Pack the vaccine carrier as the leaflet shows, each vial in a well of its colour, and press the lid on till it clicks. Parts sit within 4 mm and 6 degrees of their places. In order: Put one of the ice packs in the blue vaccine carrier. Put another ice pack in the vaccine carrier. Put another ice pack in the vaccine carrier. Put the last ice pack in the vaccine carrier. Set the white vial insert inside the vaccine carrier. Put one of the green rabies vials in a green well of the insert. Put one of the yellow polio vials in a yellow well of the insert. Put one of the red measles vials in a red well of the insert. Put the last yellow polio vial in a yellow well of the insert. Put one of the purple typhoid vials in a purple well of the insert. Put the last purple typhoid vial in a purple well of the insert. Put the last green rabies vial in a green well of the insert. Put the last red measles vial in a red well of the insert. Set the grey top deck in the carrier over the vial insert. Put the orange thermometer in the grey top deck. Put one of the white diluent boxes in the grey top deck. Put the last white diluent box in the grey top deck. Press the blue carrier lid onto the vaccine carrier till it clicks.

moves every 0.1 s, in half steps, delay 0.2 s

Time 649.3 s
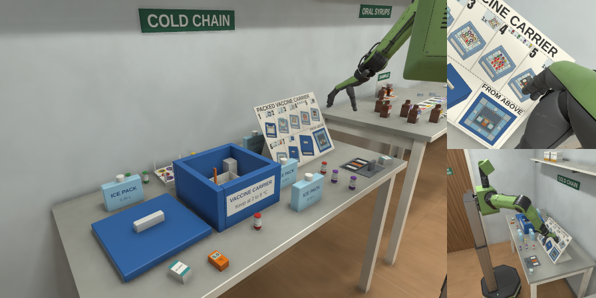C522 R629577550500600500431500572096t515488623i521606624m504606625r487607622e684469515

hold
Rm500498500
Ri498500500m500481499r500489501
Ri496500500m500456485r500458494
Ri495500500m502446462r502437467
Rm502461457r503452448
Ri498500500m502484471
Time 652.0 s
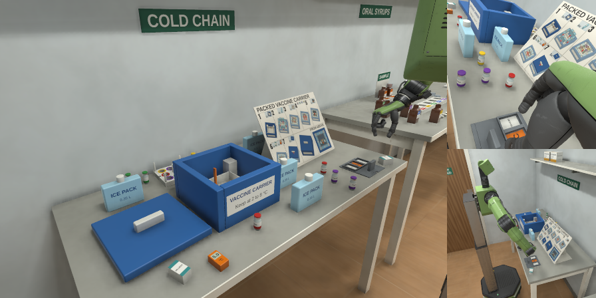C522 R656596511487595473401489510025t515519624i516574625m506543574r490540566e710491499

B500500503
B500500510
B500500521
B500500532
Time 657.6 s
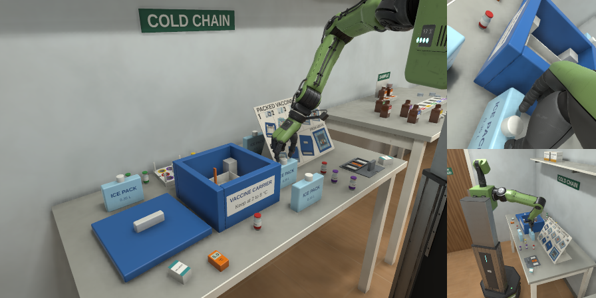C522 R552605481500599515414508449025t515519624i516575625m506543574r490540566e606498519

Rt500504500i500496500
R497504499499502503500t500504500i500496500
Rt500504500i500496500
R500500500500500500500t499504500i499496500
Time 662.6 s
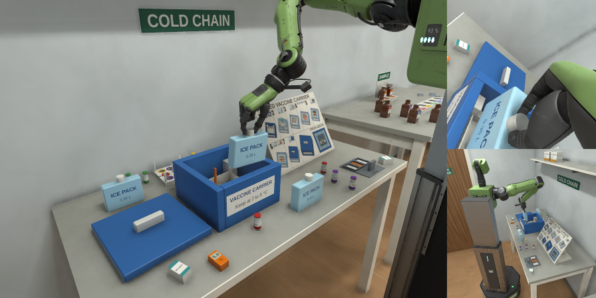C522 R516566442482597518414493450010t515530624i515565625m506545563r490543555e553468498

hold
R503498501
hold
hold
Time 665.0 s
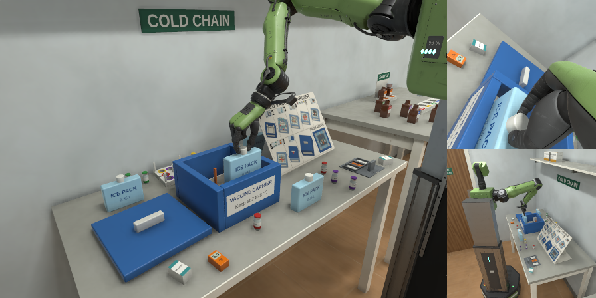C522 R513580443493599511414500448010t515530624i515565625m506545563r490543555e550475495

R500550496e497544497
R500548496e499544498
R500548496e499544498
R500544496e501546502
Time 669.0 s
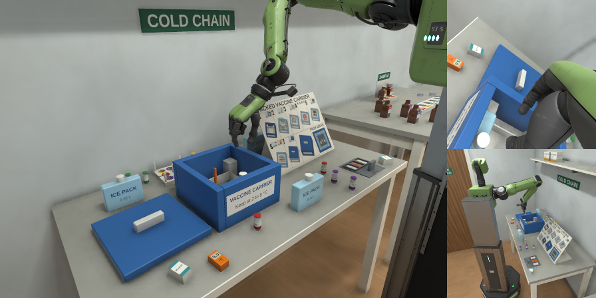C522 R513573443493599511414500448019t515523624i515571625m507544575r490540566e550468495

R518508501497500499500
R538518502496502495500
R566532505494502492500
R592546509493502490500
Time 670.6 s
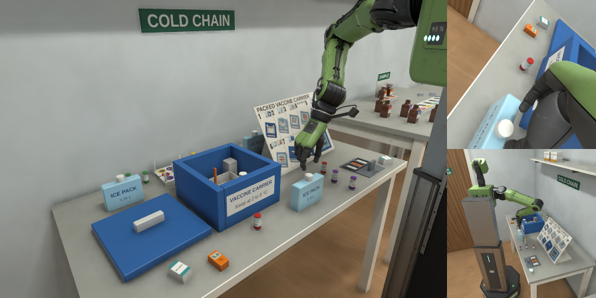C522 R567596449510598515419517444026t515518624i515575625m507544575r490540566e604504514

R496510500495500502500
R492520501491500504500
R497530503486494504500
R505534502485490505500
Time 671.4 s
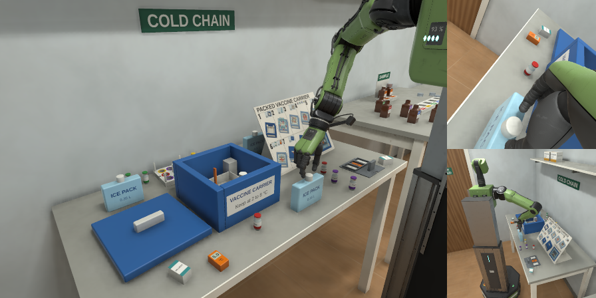C522 R566604449504600504421506438026t515518624i515575625m507544575r490540566e612508512

Rt500504500i500495500
R499502498t500503500i500495500
Rt500503500i500495500
Rt500503500i500495500
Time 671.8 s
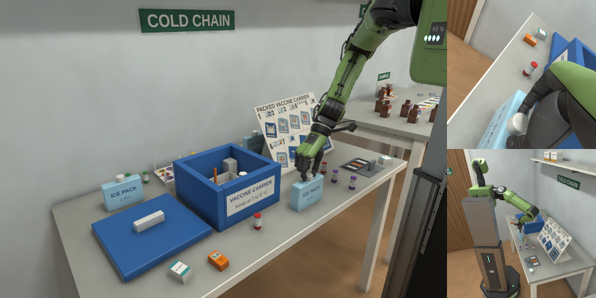C522 R567607449500600501420500440015t515525624i515567625m507543575r490540566e621513509

Rt500503500i500495500
Rt500504500i500500499
Rt501506499i501492498m500500499
Rt501513496i502485495m500500497r500500497
R500498500t502519494i503479493
R497488499503498497500t502518494m500500497r500500497
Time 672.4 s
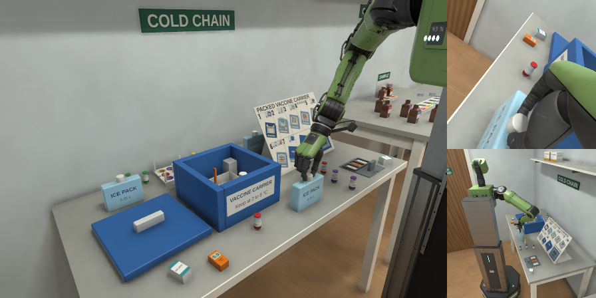C522 R566607449500600501420500440011t515528624i515565625m507544574r490540566e621513509

R492476493505494496500t502519494i504480493m500500497r500500497
R477458478501486497500m500500497
R459442463498476501500i503480493m500500497r500500497
R449430450497460503500
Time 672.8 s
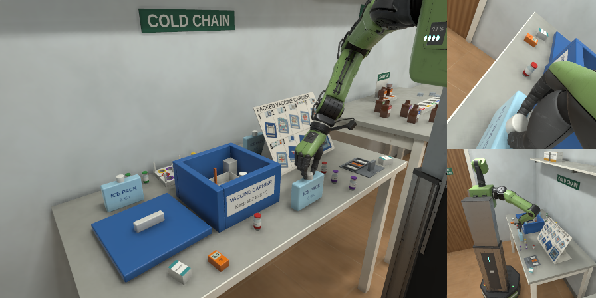C522 R566604449502600503422503437010t515528624i516563625m507544570r490540561e612509512

R447424440497448503500m500500497r500501497
R449426435498442501500
R449428435500440500500m500500497r500501498
R444428438502444499500
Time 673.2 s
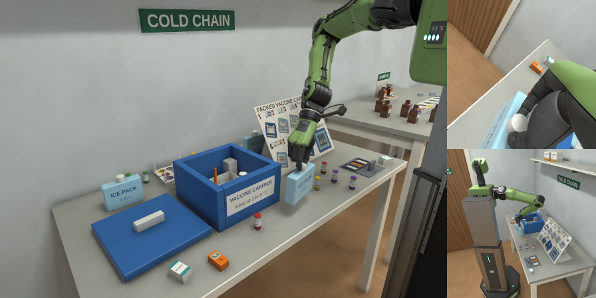C522 R555590438499600501444500417010t515528624i515563625m507544567r490541558e577491512

R434424442503452501500m500501498r500501499
R430432457502484499500
R433446478500524500500
R437462497496560502500
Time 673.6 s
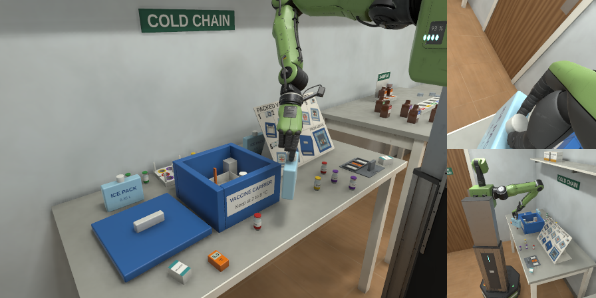C522 R542575426499600502478502402010t515528624i515563625m507545564r490542556e548468494

R442472513494580505500
R445476525491586509500
R449476532489584514500
R451474542487580519500
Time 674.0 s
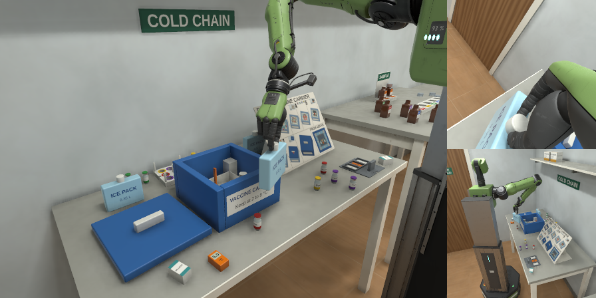C522 R529568426499600500438499421011t515528624i515563625m507545564r490542556e552467497

R449474558489576525500
R455478571492572526500
R465486573491568524500
R474492564493562519500e609654523
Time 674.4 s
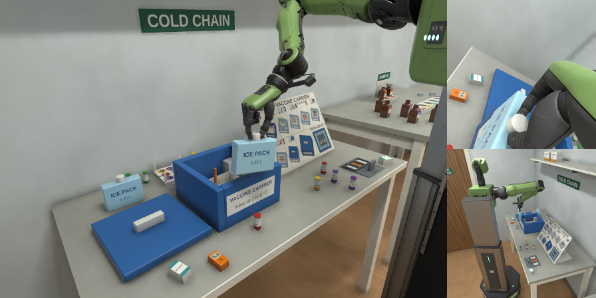C522 R518563436483598496407482468011t515528624i515563625m507545564r490542556e568483508

R485496550497552512500e588644500
R492498536501542506500e564626482
R494500527501536502500e549614472
R496500521500534500500e534604463
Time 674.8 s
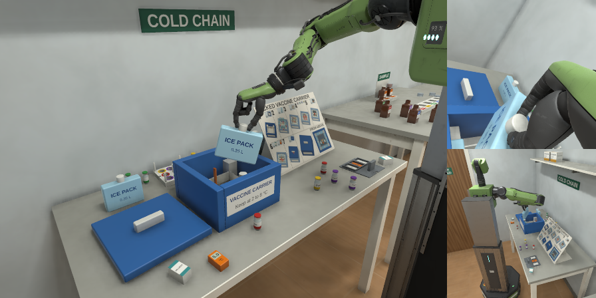C522 R513562449471596501405471509011t515528624i515563625m507545564r490542556e587511510

R501500517498532496500
R503498512498534495500
R504496505496536491500
R505496496493536485500
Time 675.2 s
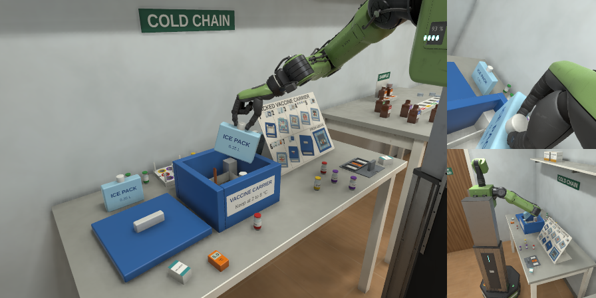C522 R513563454473596507410472532011t515528624i515563625m507545564r490542556e592531501

R504500485493532479500
R496504476491524475500
R477506464492510477500
R462504464493500484500
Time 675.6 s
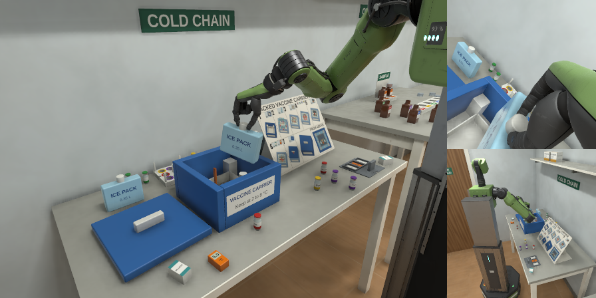C522 R514563453485598508417483553011t515528624i515563625m507545564r490542556e589546487

R452500486496504491500
R454500510498512496500
R469502525498518496500
R486502524498518496500
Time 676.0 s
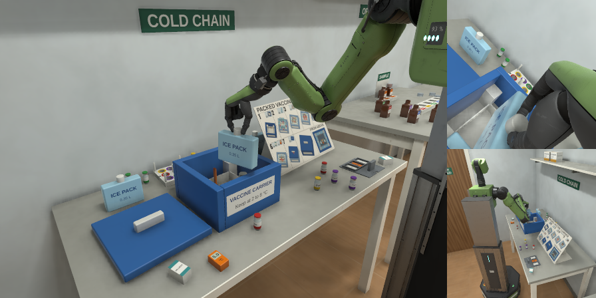C522 R506564447498600503419497559010t515528624i515563625m507545564r490542556e577554470

R497500512
R500498504500504500500
R502496499
R502496499
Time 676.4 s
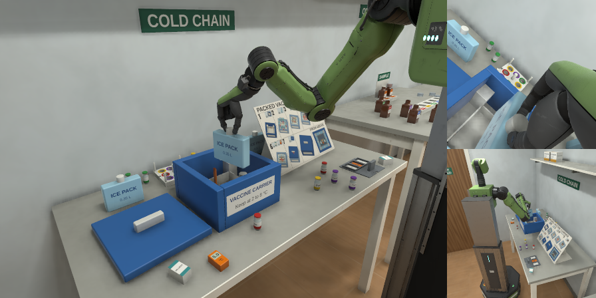C522 R503566451501600502425499566011t515528624i515563625m507545564r490542556e575554471

B500500497
Rt500519494m500500499r500501499 B500500484
B500500465
R503496501 B500500449
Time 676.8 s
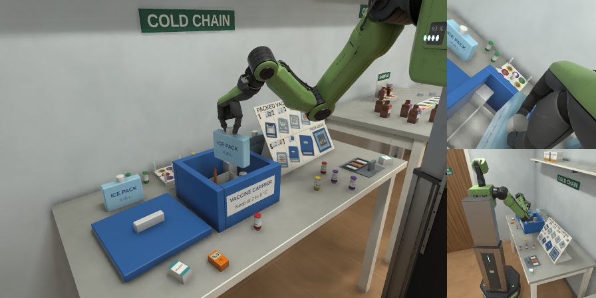C522 R504565451501600503426499567011t515528624i515563625m507545563r490542556e576554471

B500500444
R503498503 B500500449
B500500463
R498496496 B500500483
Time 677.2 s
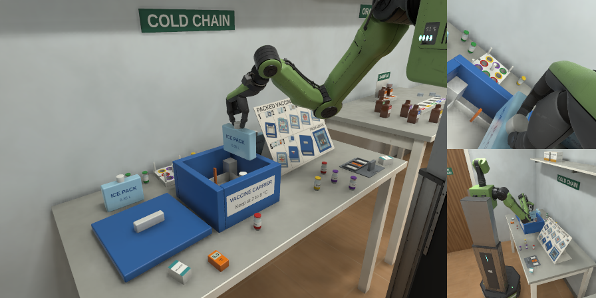C522 R513565469501600503436499577010t514528624i515563625m507545563r490543555e588553479

R498496495
hold
hold
hold
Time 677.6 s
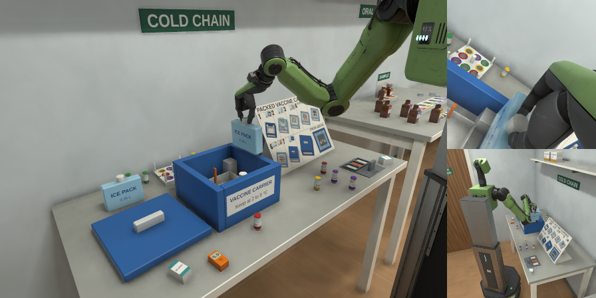C522 R517565475501600502440499580010t514528624i515563625m507545563r490543555e590554480

hold
hold
hold
R499502498500498500500
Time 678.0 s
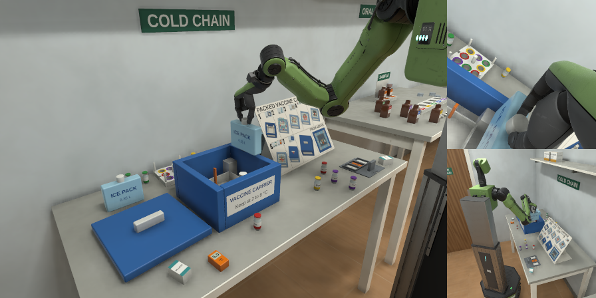C522 R517565475501600502439499580010t514528624i515563625m507545563r490543555e590554480

R499504498
R500504500500498500500
hold
hold
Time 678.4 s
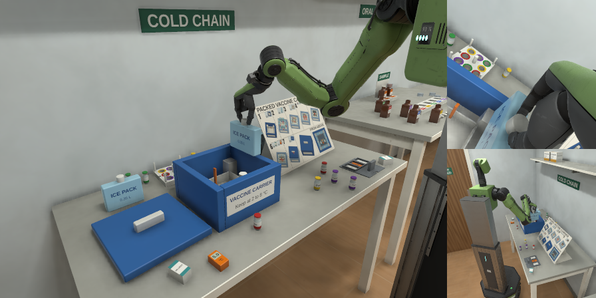C522 R516566474501600502439499579010t514528624i515563625m507545563r490543555e591554480

hold
hold
Rt502519494i503481493
R501496497
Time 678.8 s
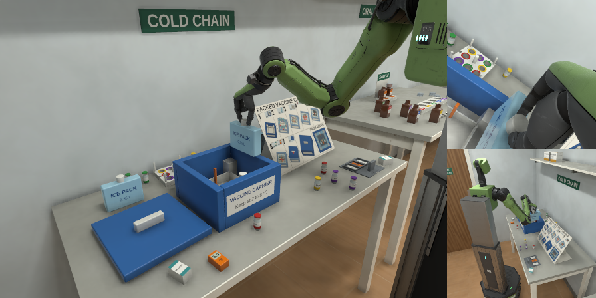C522 R516567475501600503438498579010t514528624i515563625m507545563r490543555e591554480

hold
R501496497
hold
hold
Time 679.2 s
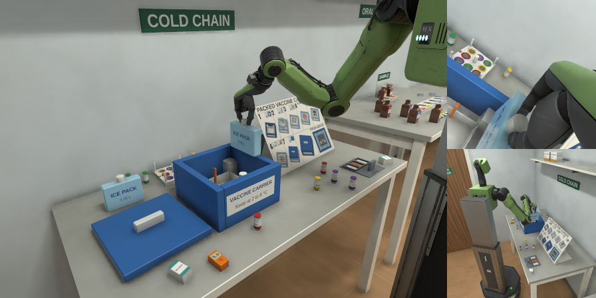C522 R516566474501600503438499579010t515528624i515563625m507545563r490543555e591554480

R502500499
R502510499e498512501
R499524498e497528499
R499538498e497540499
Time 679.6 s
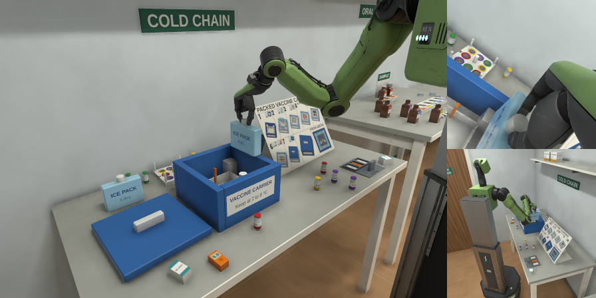C522 R516567474501600503438499579010t515528624i515563625m507545563r490543555e591554481

R499548498e502544499
R502552499e504546500
R501548497e502546499
R501542497e497544499
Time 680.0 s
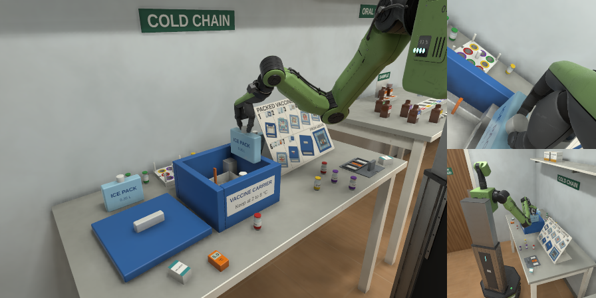C522 R516576475501600502438499579010t515528624i515563625m507545563r490543555e592564480

R499542498e497544499
R499542498e497544499
R499542498e497544499
R501540497e497544499
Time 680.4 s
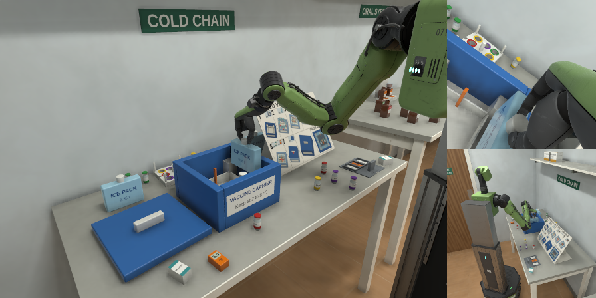C522 R516586474501600502438499579010t515528624i515563625m507545563r490543555e592573480

R501542497e497544499
R501542497e500544500
R499540498e497544499
R499528498e491540500
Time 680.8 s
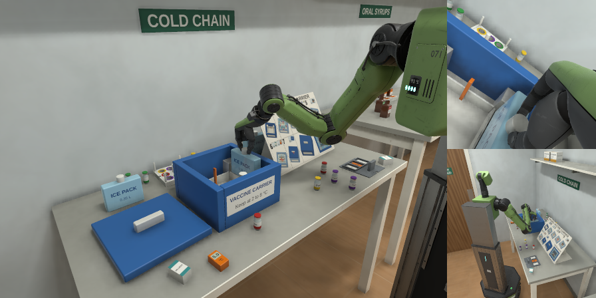C522 R516595474501600502438499579010t515528624i515563625m507545563r490543555e592583480

R499514498e494526501
hold
hold
hold
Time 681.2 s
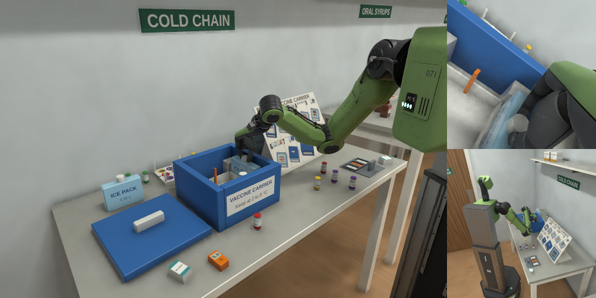C522 R516601474501600502438499579010t515528624i515563625m507545563r490543555e591588480

R502498499
Rt502519494i503482494
R502500499t501509498i501491498
R502502499t500499500i500501500
Rt500498500i500501500
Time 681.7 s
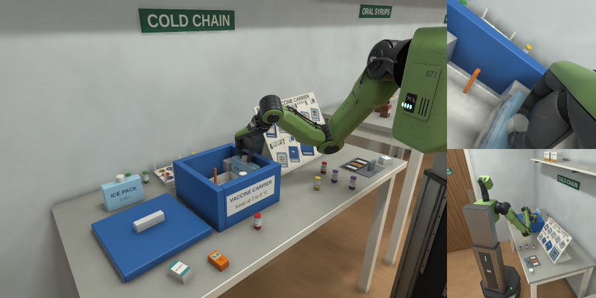C522 R516601474501600503438499579011t515528624i515563625m507545563r490543555e591588480

R499502498t500497500i500502500
Rt500496500i500503500
Rt500496500i500505500m500499503r500499503
Rt500498500m500499506r500497506
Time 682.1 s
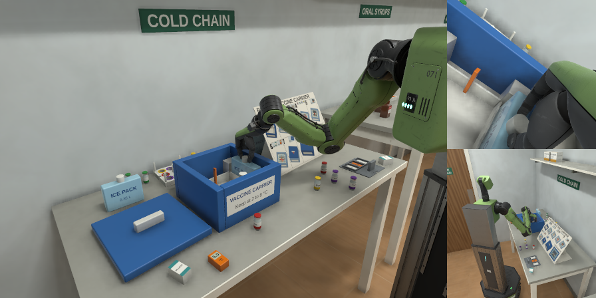C522 R516601474501600502438499579014t515526624i515566626m507545563r490543555e591588480

Rm500500506r500498507
Rm499500506r500499506
R500500500m499500506r500500504
Rm500500502r500500503
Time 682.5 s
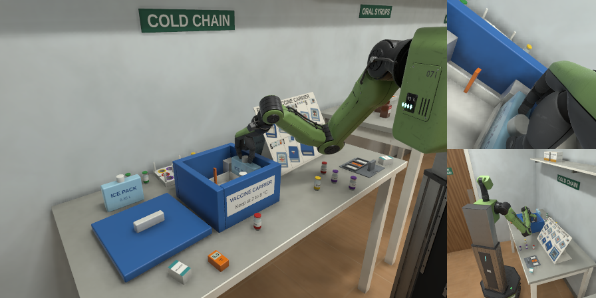C522 R516601474501600502438499579019t514523624i515571626m507544568r490541561e591588480

R500494500m500500502
R500480500m500500502e500482500
R500464500e500464500
R500450500e498454501
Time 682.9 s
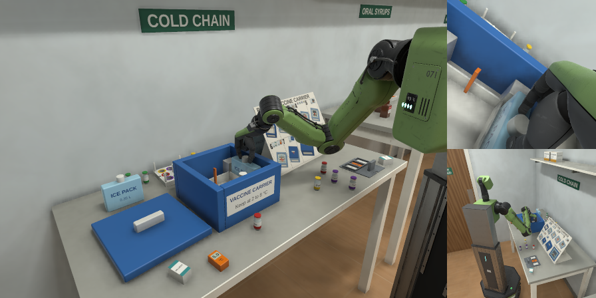C522 R516601474501600502438499579019t514523624i515571626m506544572r490541565e591588480

R502448499e496454500
R500452500e498456501
R500462500e504458500
R500480500e509470500
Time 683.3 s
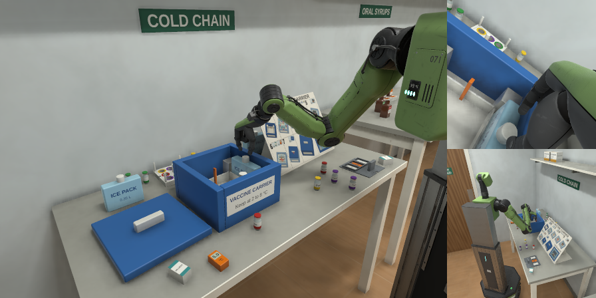C522 R516590474501600503439498579019t514523624i515571626m506543574r490541566e590578480

hold
hold
hold
hold
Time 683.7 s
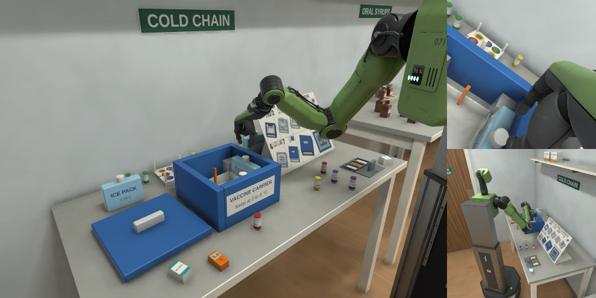C522 R516586474501600502438499579019t514523624i515571626m506543574r490541566e591574480

R495500513502504499500t501499500i500501499
R489502534504512498500t501496500i500504499
R477508565505526496500i500504500
R467512594506538493500t500497500
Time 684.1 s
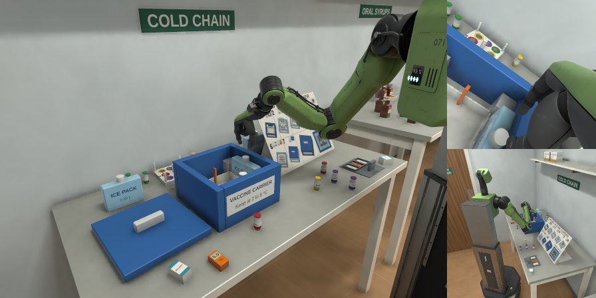C522 R516587476501600503440498580020t515522624i515571625m506544574r490541566e590573482

R468512615506548493500
R472510624505554496500
R484510626505558496500
R495510625502560495500
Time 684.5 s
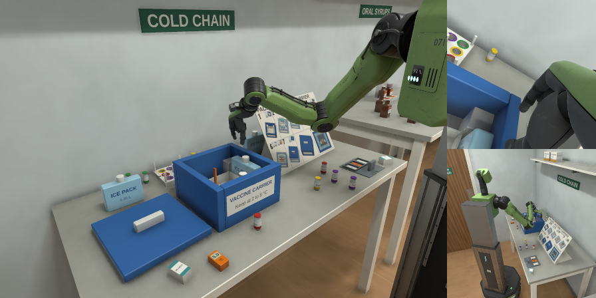C522 R511589493507600505461498592025t515519624i515575625m506544574r490541566e584568485

R508510619502562495500
R518510613500562496500
R527510604500560496500
R534510596501558497500
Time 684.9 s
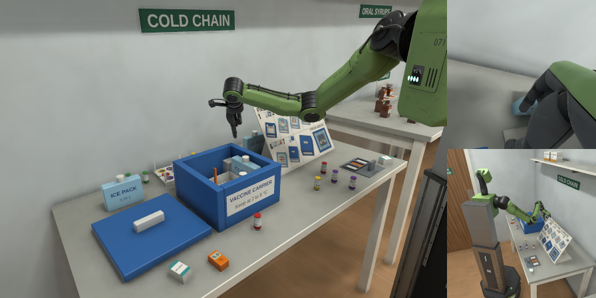C522 R509592521513599502508497600026t515519624i515575625m506544574r490541566e573557490

R543508590502554499500
R548508583502550499500
R551508576502546499500
R554508568502542499500
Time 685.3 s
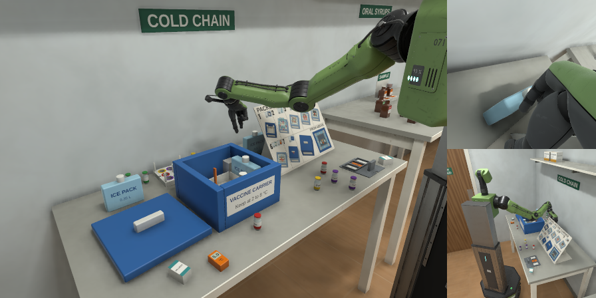C522 R517594540515599495547497588026t515519624i515575625m506544574r490541566e567548494

R555504565500536500500
R556504561498530501500
R547504547499522503500
R534502531501514502500
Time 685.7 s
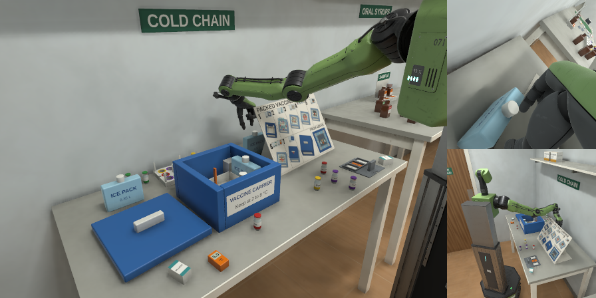C522 R528595555513599491570497571026t515519624i515575625m506544574r490541566e564540497

R518500516
R506500504500502500500
hold
hold
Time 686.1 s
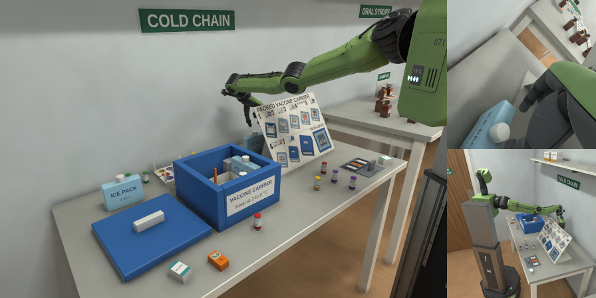C522 R534596560511599490576498565026t515519624i515575625m506544574r490541566e563536499

R500512500
R500526500501498502500
R499540498502498504500
R499546498502496504500t500505500i500496500
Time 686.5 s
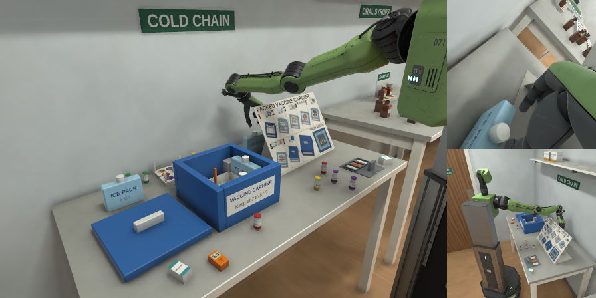C522 R534598560511599489576499565026t515519624i515575625m506544574r490541566e563537498

R499540498502496504500i500495500
R502528499t500505500i500495500
Rt500504500i500495500
R500504500t500503500i500495500
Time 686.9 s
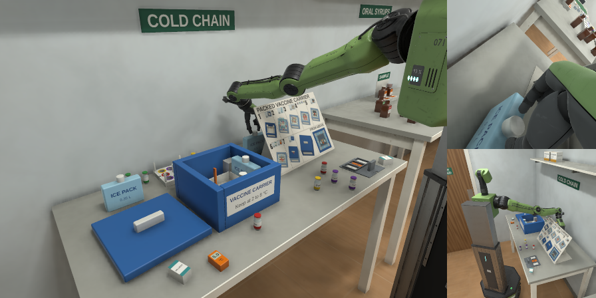C522 R534605560509599490575500566021t515522624i515572626m506544574r490541566e562538497

Rt500503500i500495500
R500500500500500500500t500504500i500494500
Ri500494500
Rt500499500i500498499
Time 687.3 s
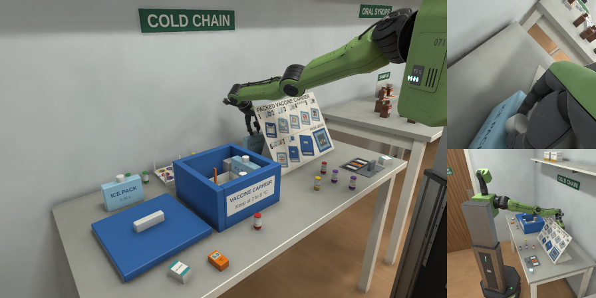C522 R534607560508599491575500566013t515527624i515566626m506544574r490541566e562539497

Rt500507498i501491497m500500499r500500499
Rt501515496i502484495m500500497r500500497
R499498498t502521494i503480493
R499490498m500500497r500500497e500490500
R499476498m500500497r500500497e500476500
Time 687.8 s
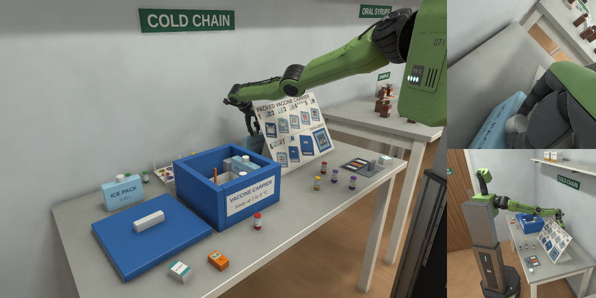C522 R534607560508599491575500566011t515528624i515563625m506544573r490541564e562539497

R500458500m500500497e500462500
R500444500m500500497r500500497e501454502
R502440499e502452504
R502440499m500500497r500501497e501450502
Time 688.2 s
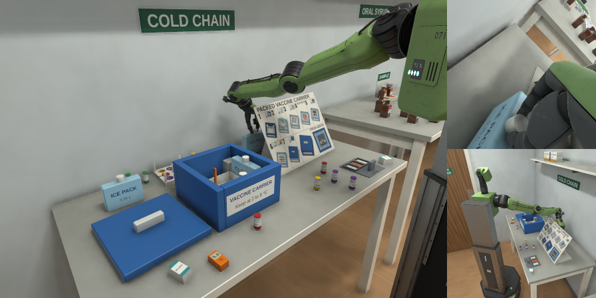C522 R534602560508599491575500566010t516528624i515563625m506544569r490541560e562532497

R502448499e501452502
R499450498m500500497r500501498e500452500
R501452497e500454500
R501452497m500501498r500501499e500454500
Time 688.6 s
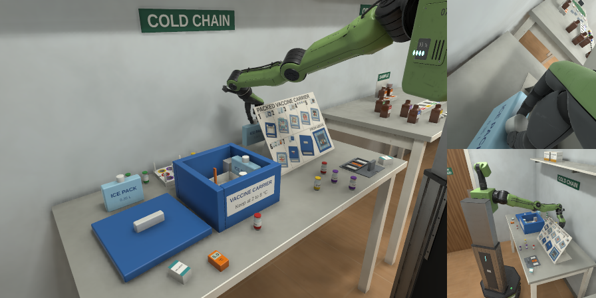C522 R534591560509599491575500566010t516528624i515563625m507544566r490542557e562522497

R501460497e499454498
R501474497e499468498
hold
hold
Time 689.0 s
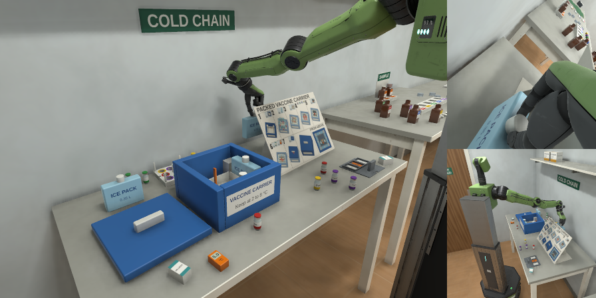C522 R534583560508599491575500566011t516528624i515563625m507545564r490543556e562515497

hold
hold
hold
R489490490500496500500
